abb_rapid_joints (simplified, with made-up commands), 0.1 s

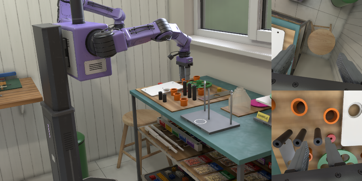R joints 99 5 52 50 -34 -81 60, 630 -80 120, 0 0 -100, 0 100 0, 38. L joints 162 50 11 111 -33 -81 48, 454 354 266, 0 0 -100, 0 100 0, 94. Torso joints 723. Base. Camera -528 -1541 634, 47 83 -30, 86 -51 -7
T_ROB_R: MoveAbsJ [98.9,4.8,51.8,50.5,-34.1,-81.4,59.5], v10, fine, tool0;
T_ROB_R: g_MoveTo 37.5;
T_ROB_L: MoveAbsJ [162.3,49.9,11.0,110.9,-33.2,-81.0,47.8], v10, fine, tool0;
T_ROB_L: g_MoveTo 94.0;
Set_torso [723.4];
Set_base [0.0,0.0,0.0];

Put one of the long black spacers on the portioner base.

T_ROB_R: MoveAbsJ [97.4,3.9,51.5,48.7,-34.5,-80.5,58.7], v80, fine, tool0;
Set_base [0.1,0.0,0.0];
